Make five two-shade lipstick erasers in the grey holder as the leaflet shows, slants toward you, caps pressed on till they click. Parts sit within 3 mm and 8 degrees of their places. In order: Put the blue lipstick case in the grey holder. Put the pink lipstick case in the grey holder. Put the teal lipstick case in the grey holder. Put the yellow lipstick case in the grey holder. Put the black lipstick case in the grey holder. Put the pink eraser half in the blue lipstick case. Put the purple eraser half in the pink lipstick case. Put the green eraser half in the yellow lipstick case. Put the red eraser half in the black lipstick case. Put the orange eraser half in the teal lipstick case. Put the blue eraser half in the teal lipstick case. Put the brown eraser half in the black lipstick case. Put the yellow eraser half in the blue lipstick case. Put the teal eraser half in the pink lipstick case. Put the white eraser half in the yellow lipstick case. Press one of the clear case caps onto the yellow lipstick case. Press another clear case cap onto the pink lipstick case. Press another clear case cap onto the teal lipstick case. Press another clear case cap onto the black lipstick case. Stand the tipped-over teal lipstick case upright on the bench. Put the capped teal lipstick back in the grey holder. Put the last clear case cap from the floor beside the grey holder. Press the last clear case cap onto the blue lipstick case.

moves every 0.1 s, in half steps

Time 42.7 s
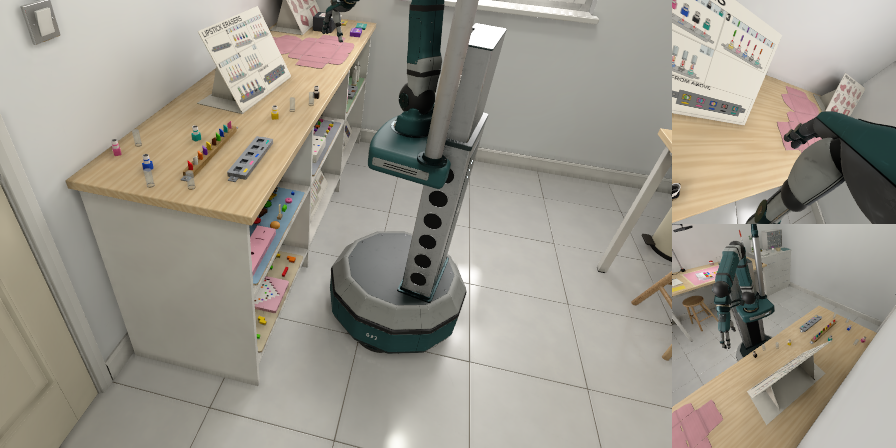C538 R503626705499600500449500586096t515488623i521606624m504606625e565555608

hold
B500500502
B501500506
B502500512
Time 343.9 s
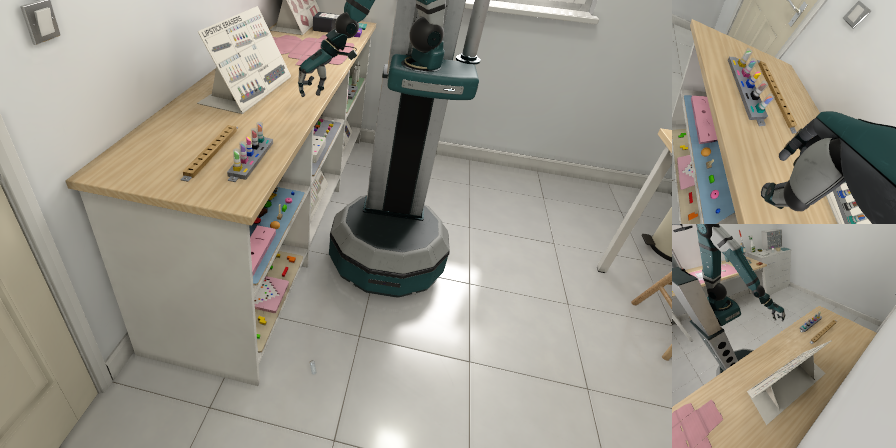C538 R486648614497600501407498463022t515521624i515573626m506544574e560524647

B549502548
B554503553
B559503558
R501500498 B563504563
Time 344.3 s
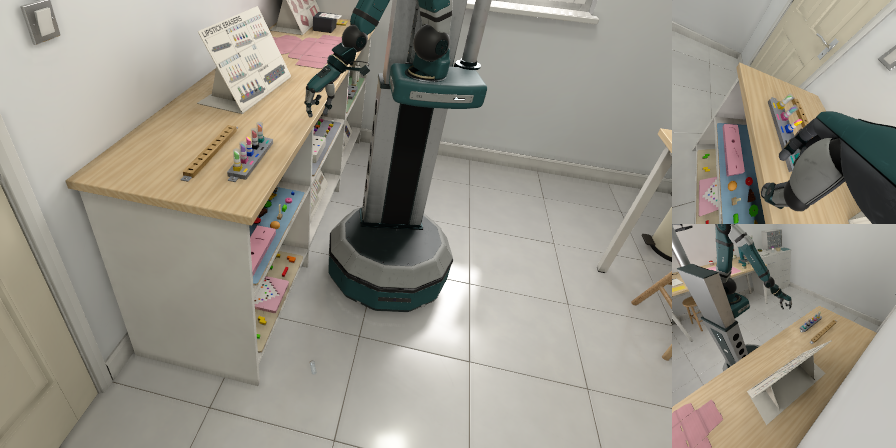C538 R493648580497600501413498450022t515521624i515573626m506544574e562524620

B566504565
B569504568
B572505571
B574505573
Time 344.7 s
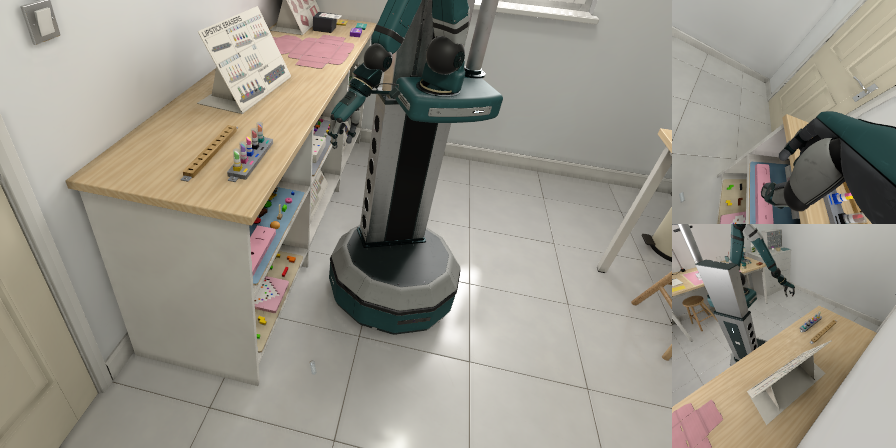C538 R514648529497600500427498432022t515521624i515573626m506544574e570524588

B574505572
B574505572
B573505572
B571505570
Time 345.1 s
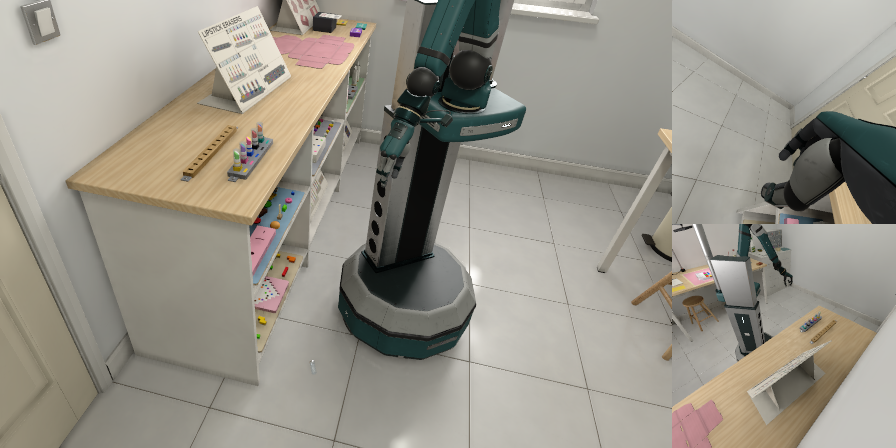C538 R543648486497600500443498418022t515521624i515573626m506544574e586524556

B568505568
B564504563
B561504558
B557504555
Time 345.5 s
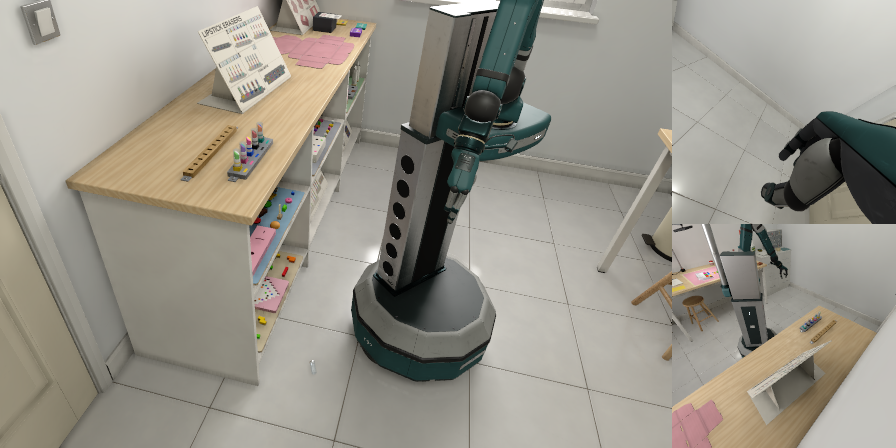C538 R576648454497600499460498408022t515521624i515573626m506544574e605524530

B551503550
B545503543
B539502537
B532502530
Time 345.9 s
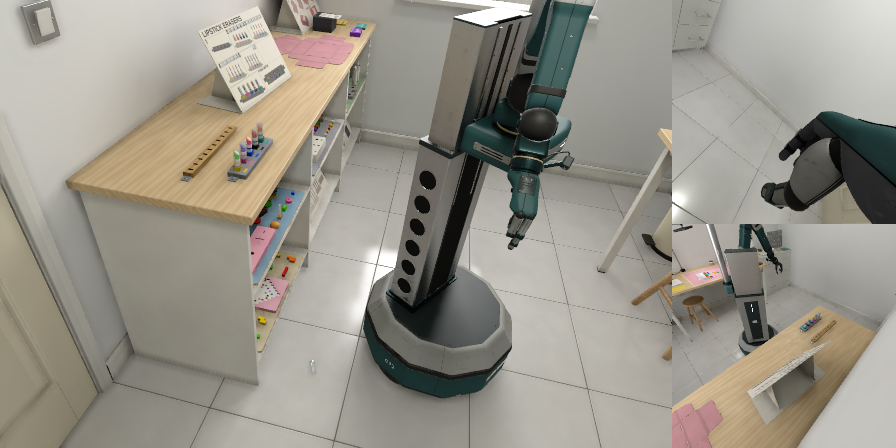C538 R602648437497600499472498404022t515521624i515573626m506544574e622524515

B525501523
B517501516
R497500501 B510501508
hold
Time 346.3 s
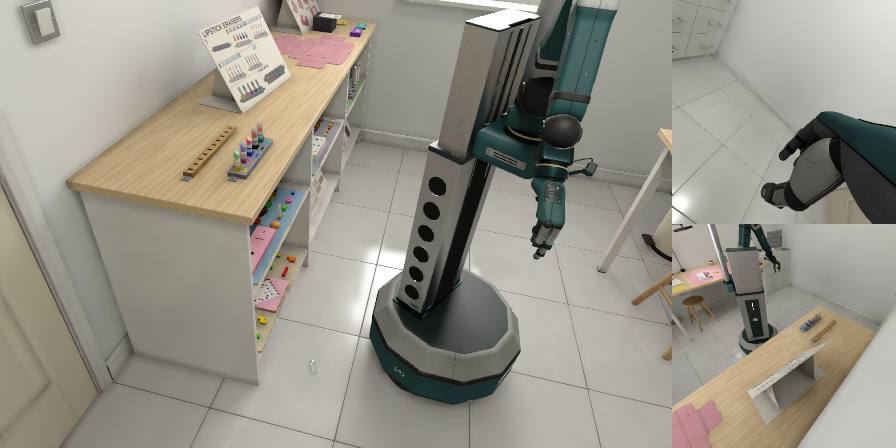C538 R611648431497600498476498403022t515521624i515573626m506544574e630524509

B503501496
B506501489
B510501480
R501500498 B514501471
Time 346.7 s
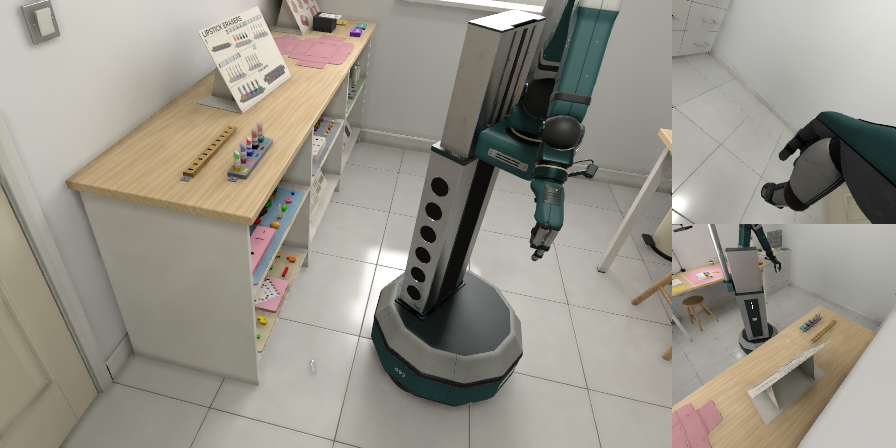C538 R609648430497600498472498404022t515521624i515573626m506544574e631524507

B518500462
B522500452
R500500500 B525499444
B528499437
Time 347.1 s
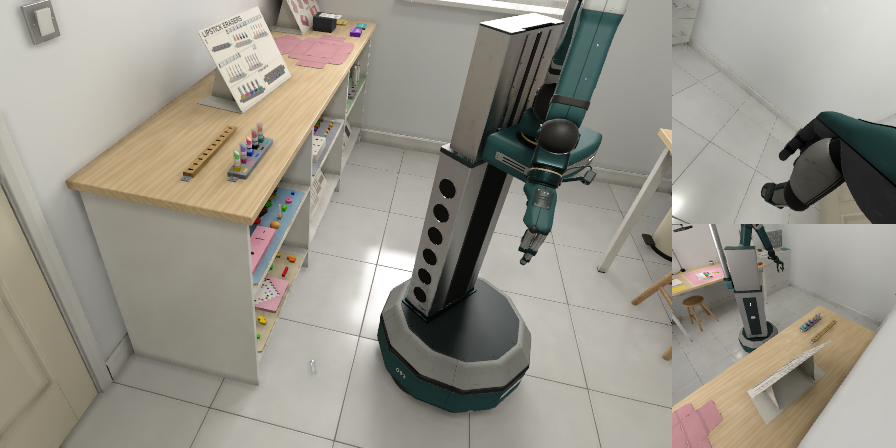C538 R602648426496600499460498408022t515521624i515573626m506544574e633524501

R497500501 B531498430
B533498425
B536497420
B539497416
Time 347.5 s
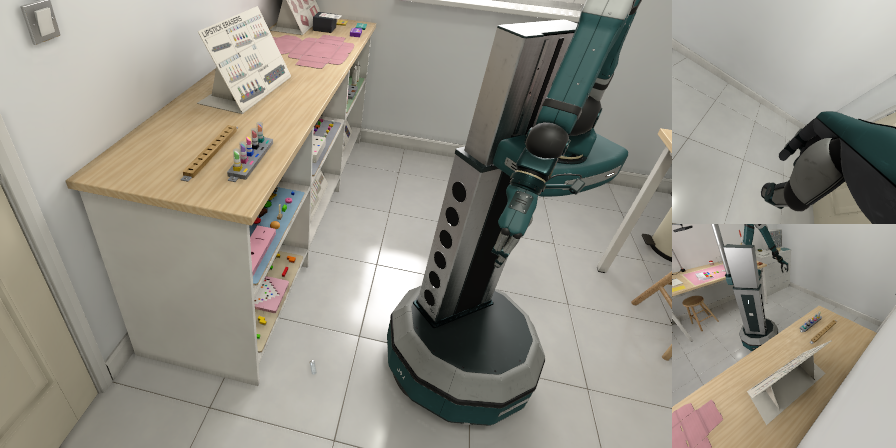C538 R588648423496600500443498418022t515521624i515573626m506544574e634524490

R500500500500502500500 B541496413
B542496411
R497500501500500500500 B542495410
B543495410
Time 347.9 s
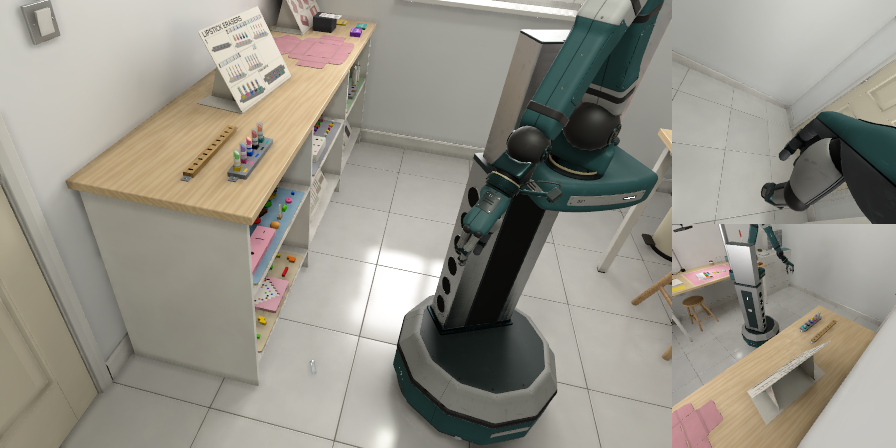C538 R571648422496600500424498436022t515521624i515573626m506544574e632524476

B544495411
B543495414
B543495414
B542495417
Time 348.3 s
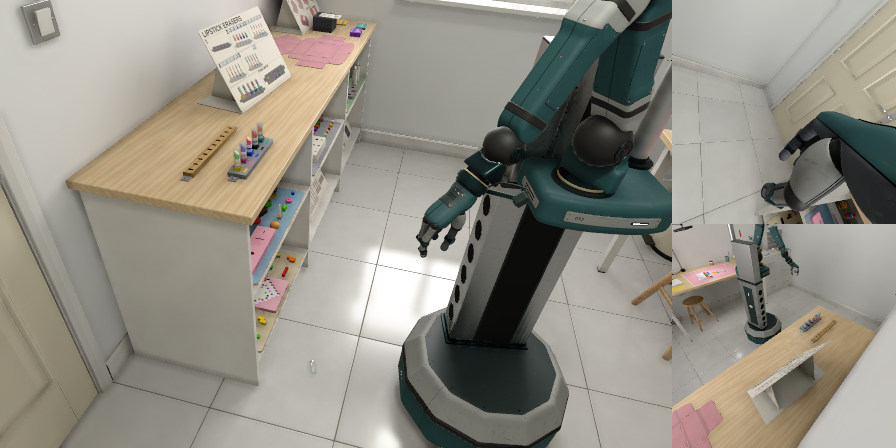C538 R555648425497600501411498455022t515521624i515573626m506544574e626524462

B541496421
R500500500 B539496425
B538496427
B535496433
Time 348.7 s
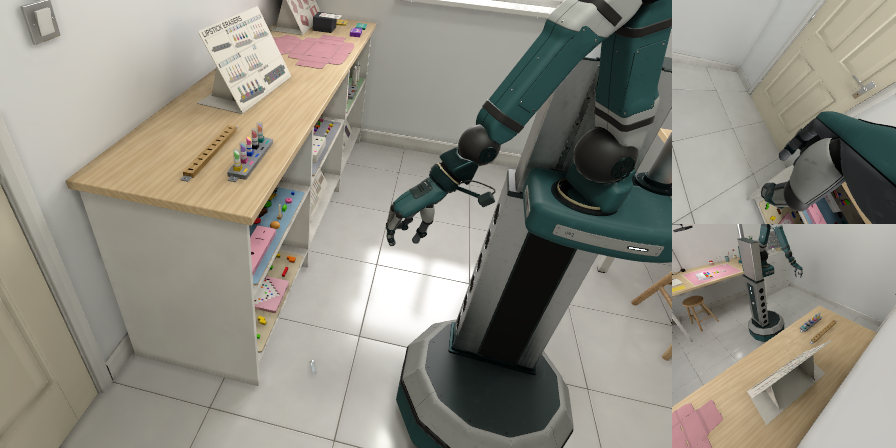C538 R539648433497600502402498479022t515521624i515573626m506544574e618524451

B533497439
B530497444
R500500500 B527497449
B523498455
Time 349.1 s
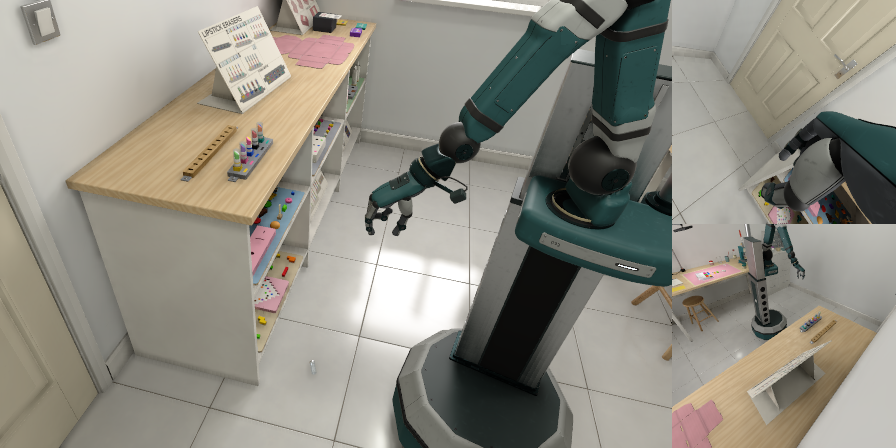C538 R530648439498600503400498496022t515521624i515573626m506544574e611524444

B520498463
B516498469
B513498476
B509498483
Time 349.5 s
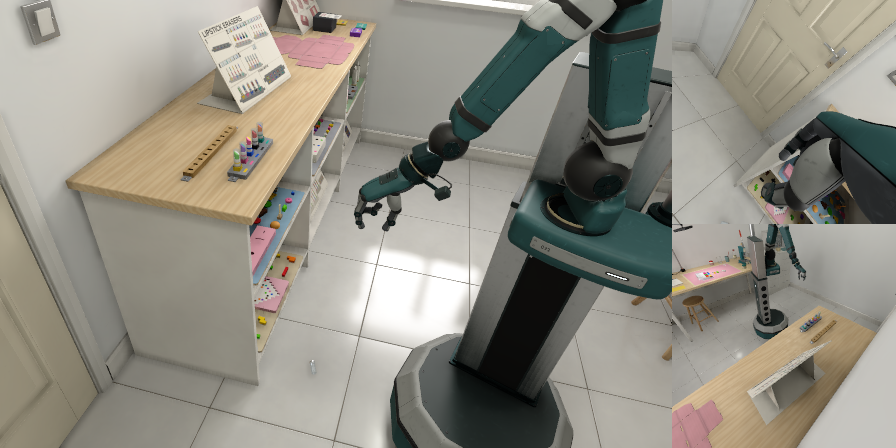C538 R526648443498600503400498504022t515521624i515573626m506544574e606524440

R501500498 B505498490
hold
hold
hold
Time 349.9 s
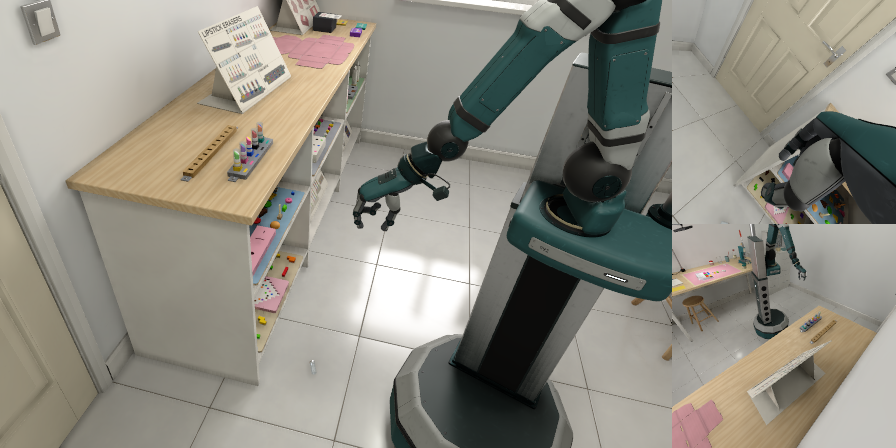C538 R525648443498600503400498506022t515521624i515573626m506544574e605524440

hold
hold
hold
hold
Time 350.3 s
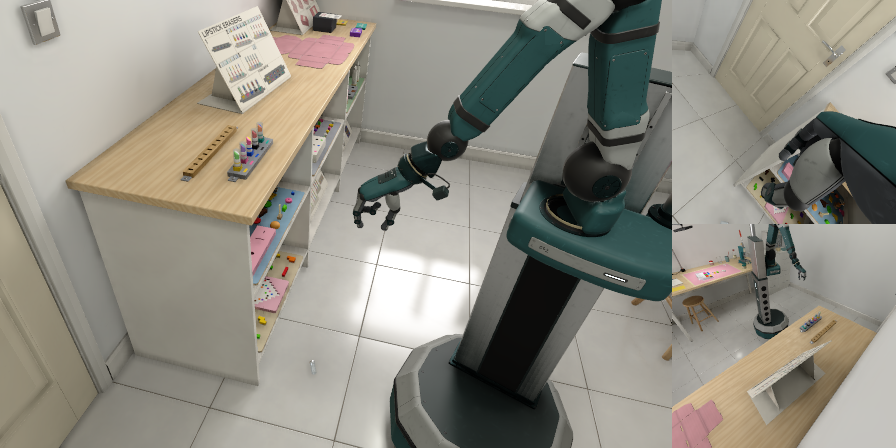C538 R525648444498600503400498506022t515521624i515573626m506544574e605524440

hold
hold
R491500513504498500500t500501500i500497499 B500500500
R479500529509494504500t501505500i501493499m500500499
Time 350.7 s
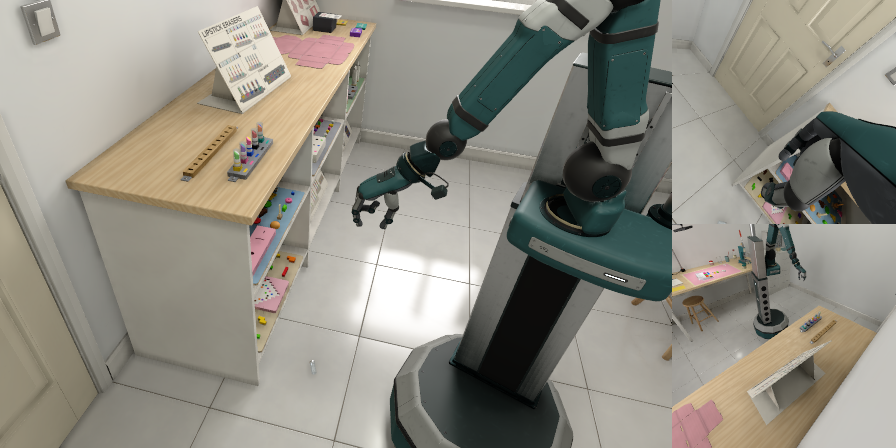C538 R524648446497600505400497505021t515521624i515571625m506544574e604524440

R465500551517490506500t500501500i500497500m500500501
R455502573524488506500t500505499i500495499m500500499
R450502592532486506500t500499500i500502500m500500501
R450502603534484506500i500502500
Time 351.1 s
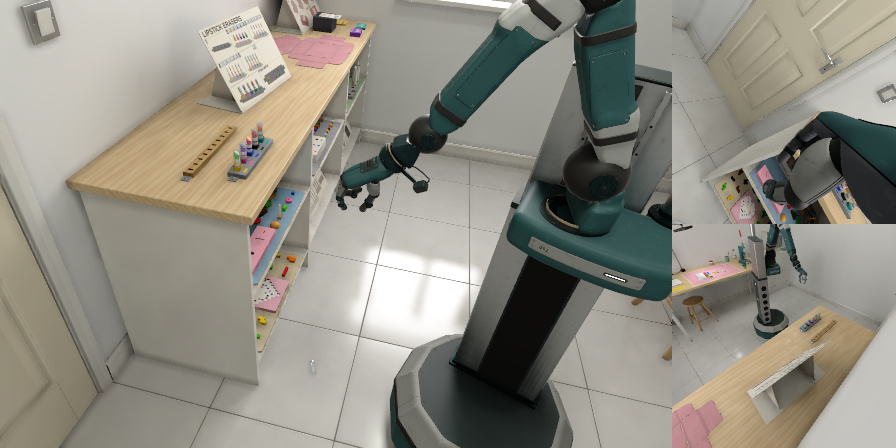C538 R514648462492597523400493494016t515525624i516568625m506543574e598526444

R454502611537484505500
R459504614537486505500
R467502617538488503500
R472502617538488501500
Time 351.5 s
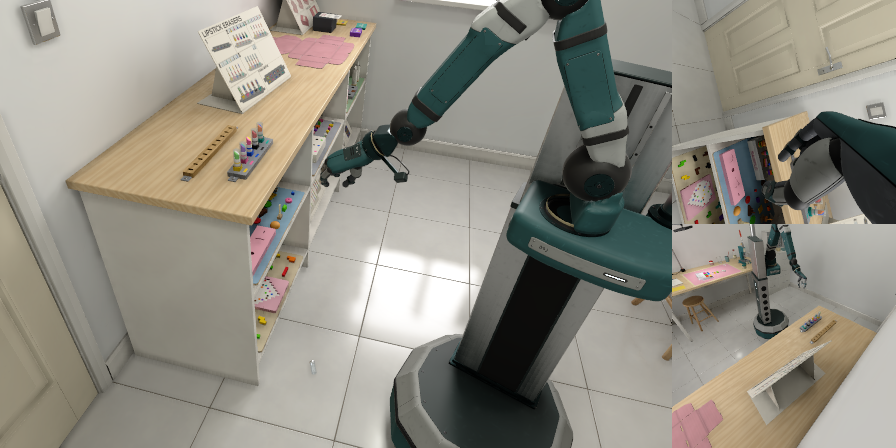C538 R506649483486589543402493484018t515523624i516570625m506544574e589531451

R479502613536490499500
R485502600532492499500
R493502577524494499500
R497500553517496499500
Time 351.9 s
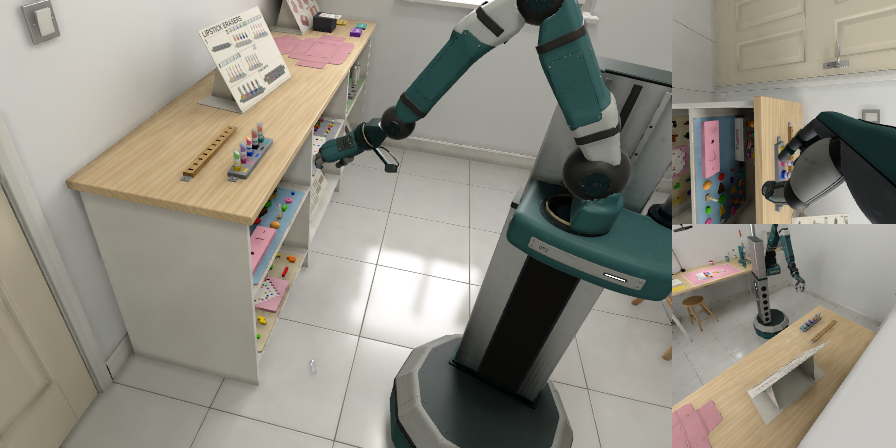C538 R502649504484578561403498476018t515523624i516570625m506544574e585535459

R501500527510498499500
R501500510
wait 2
R502502501
R500508500e500508500
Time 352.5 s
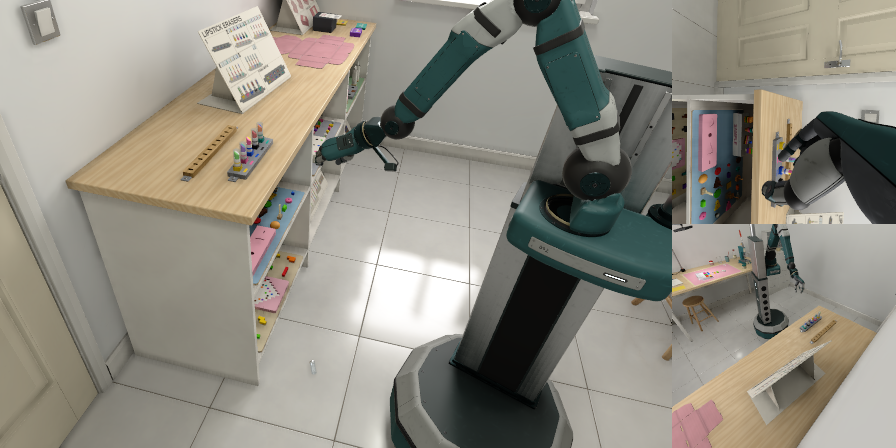C538 R502649507484575564403500475018t515523624i516570625m506544574e584536460

R500518500e500518500
R500526500e501528498
R500534500e501536498
R500544500e500542500
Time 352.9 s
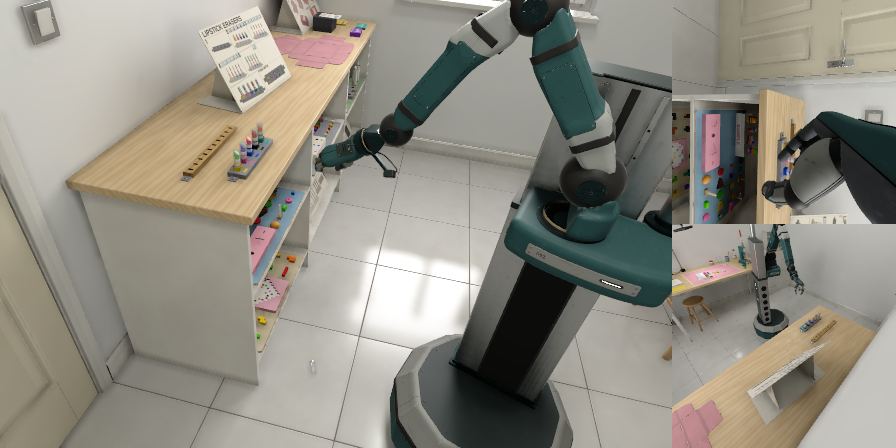C538 R502654507484575564403500476018t515523624i516570625m506544574e584541460

R500552500e496548502
R500552500e496548502
R500548500e497546501
R500544500e500544500
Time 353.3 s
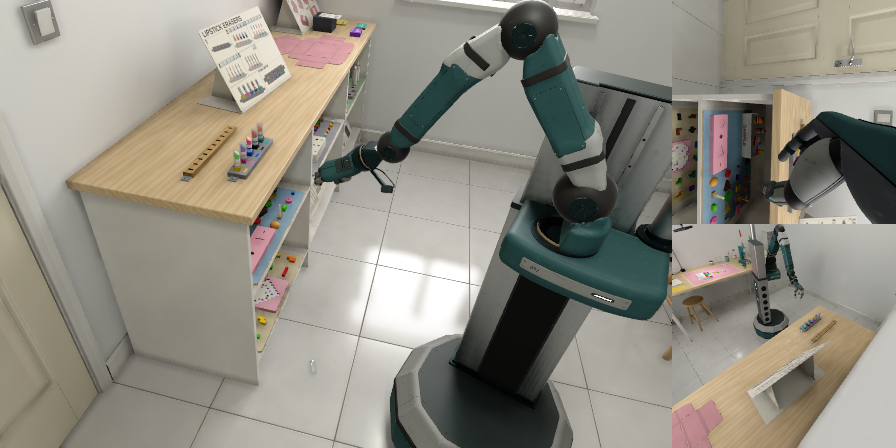C538 R502665507484575564403500476018t515523624i516570625m506544574e583551460

R500542500e500542500
R500544500e500542500
R501544498e500544500
R501542498e501544498
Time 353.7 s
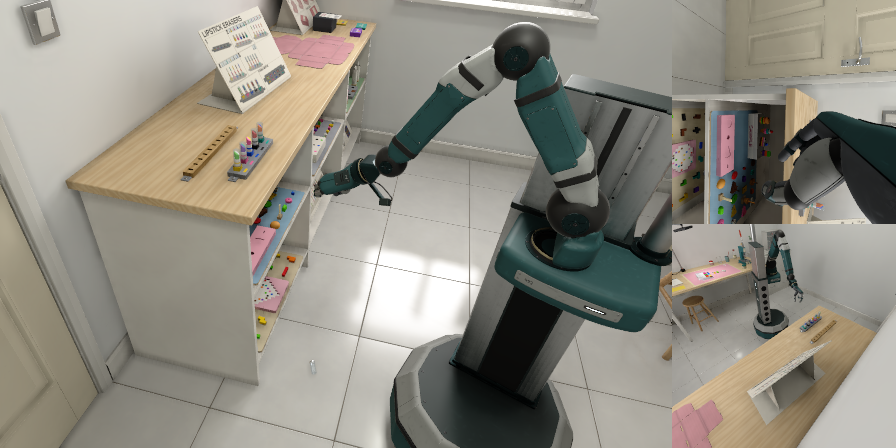C538 R502675507484575564403500476018t515523624i516570625m506544574e583561461

R500542500e500542500
R500542500e500542500
R500542500e500542500
R500540500e500542500
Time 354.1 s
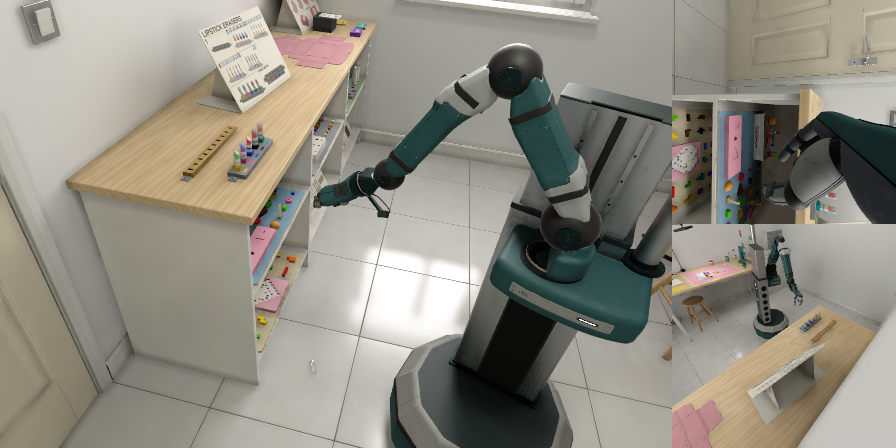C538 R502684507484575564403500476018t515523624i516570625m506544574e583570460

R500542500e500542500
R500544500e500544500
R500544500e500544500
R500542500e500544500
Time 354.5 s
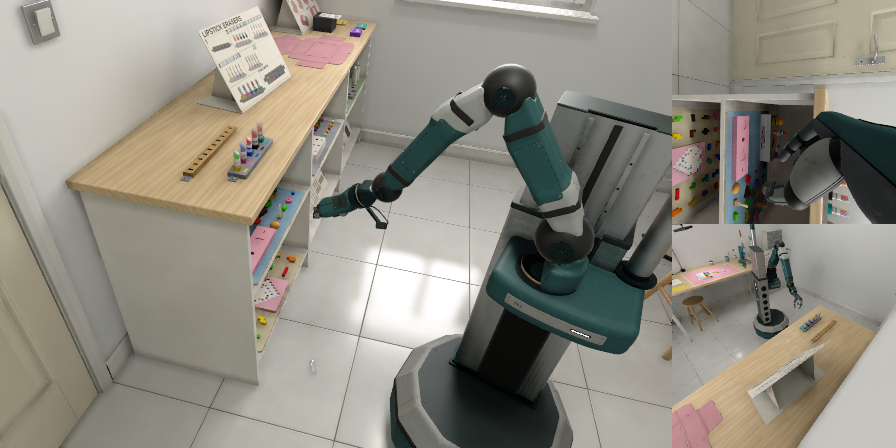C538 R502693507484575564403500476018t515523624i516570625m506544574e583579461

R500540500e501542498
R500542500e500542500
R500542500e500542500
R500542500e500542500
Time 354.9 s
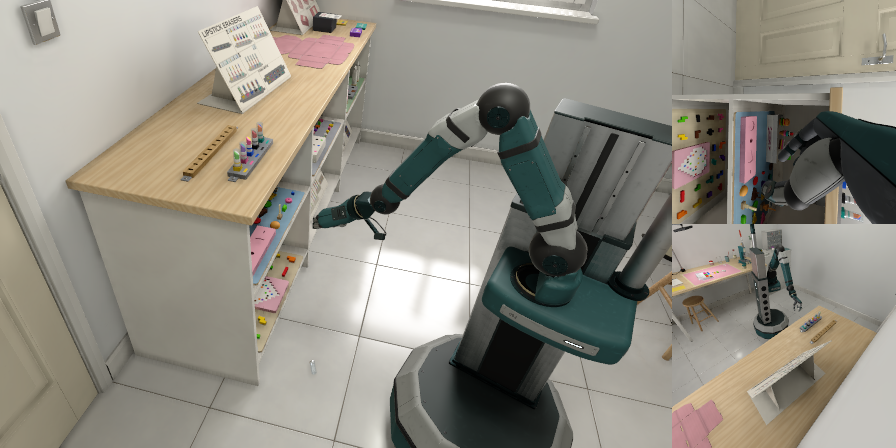C538 R502701507484575564403500476018t515523624i516570625m506544574e583588460

R500540500e501542498
R500540500e501542498
R500536500e504540498
R500530500e507534497
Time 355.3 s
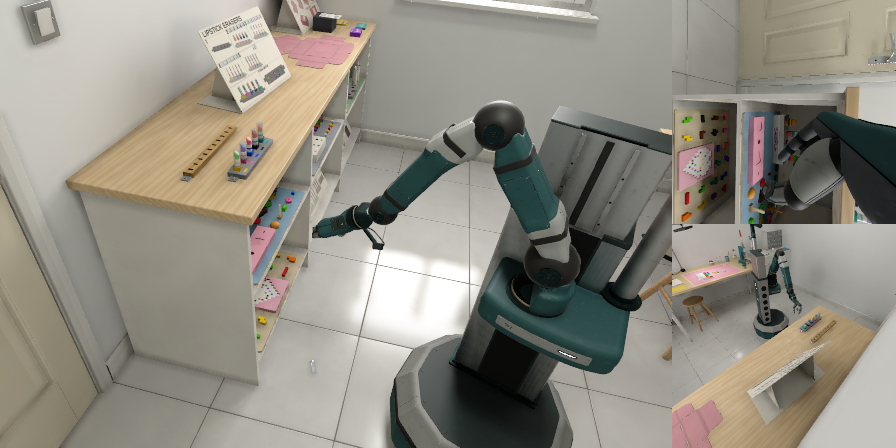C538 R502709507484575564403500476018t515523624i516570625m506544574e584597460

R500520500e505524496
hold
R500502500
hold
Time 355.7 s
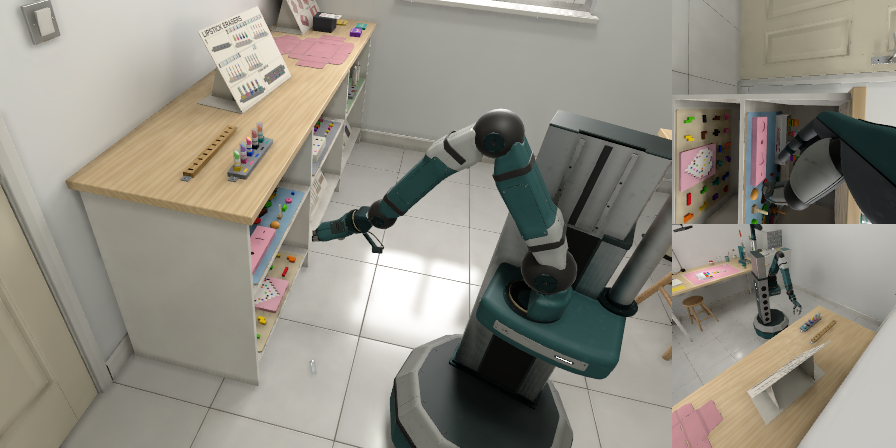C538 R502713507484575564403500476018t515523624i516570625m506544574e584600460

hold
hold
hold
R500504500
R500512500e500510500
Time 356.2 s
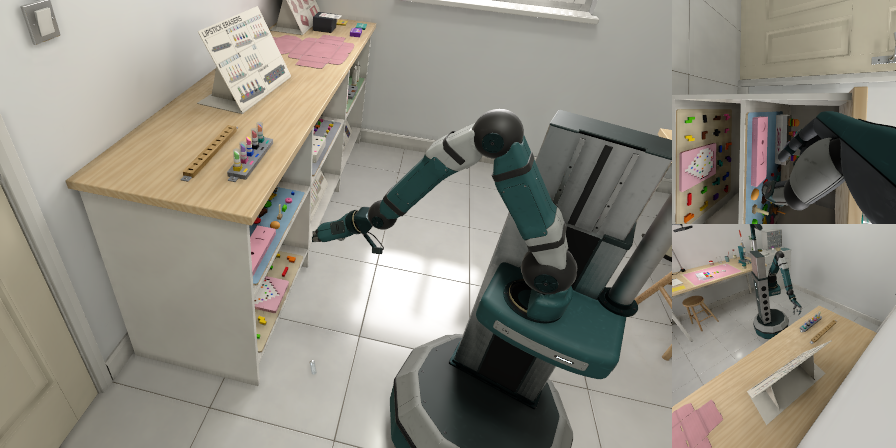C538 R502713507484575564403500476018t515523624i516570625m506544574e584600460

R500520500e501522498
R500528500e501530498
R500536500e500536500
R500546500e496544502
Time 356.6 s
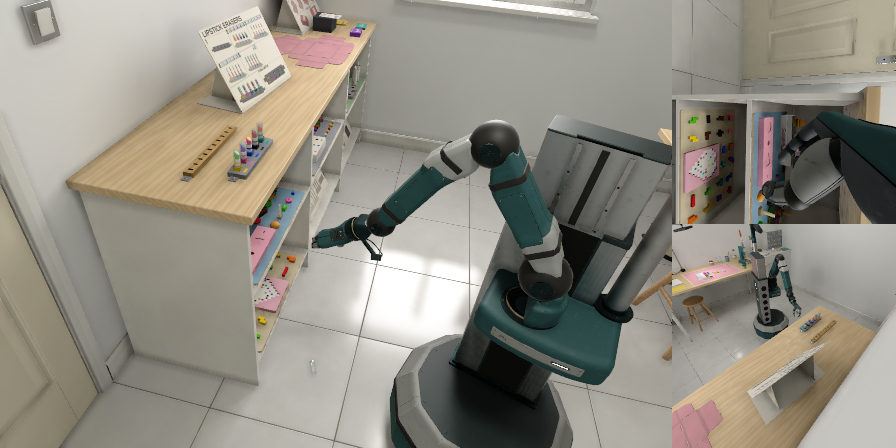C538 R502721507484575564403500476018t515523624i516570625m506544574e584606460

R500554500e493548503
R500550500e494546501
R500546500e497544501
R501542498e500542500
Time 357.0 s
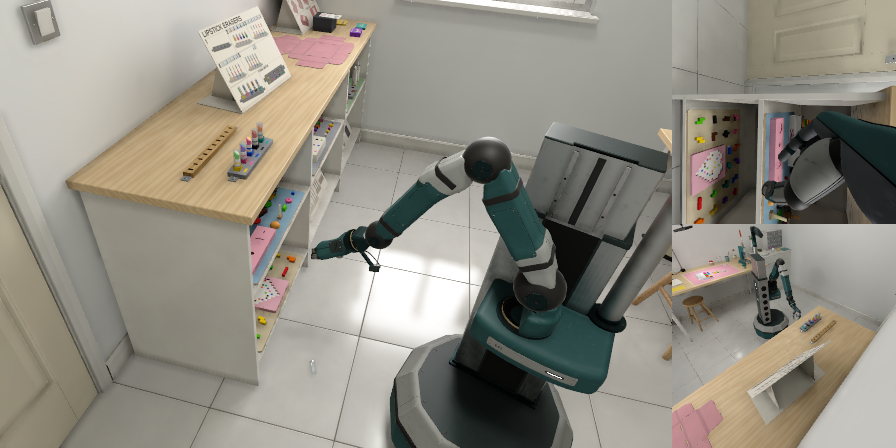C538 R502730507484575564403500476018t515523624i516570625m506544574e583616461

R501542498e500542500
R500538500e501540498
R500540500e500542500
R500540500e500542500
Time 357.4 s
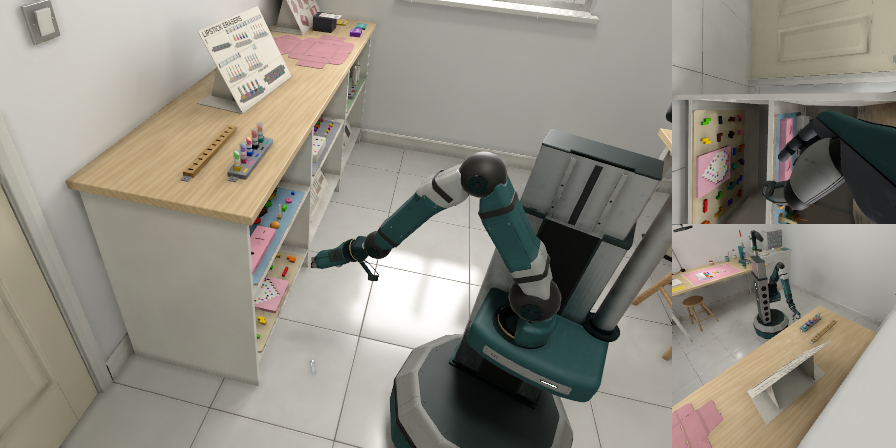C538 R502740507484575564403500476018t515523624i516570625m506544574e583624460

R500544500e500542500
R500542500e500542500
R500544500e500542500
R500540500e500542500
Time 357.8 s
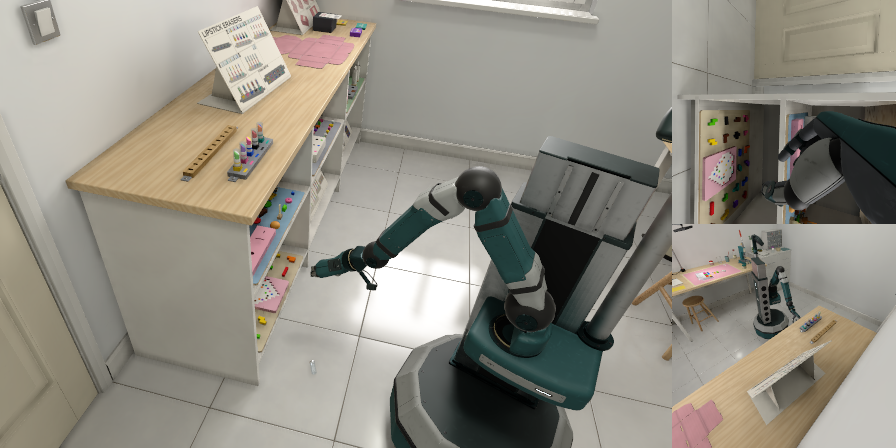C538 R502749507484575564403500476018t515523624i516570625m506544574e583634461

R500540500e501540498
R500540500e500540500
R500540500e500540500
R500540500e500540500
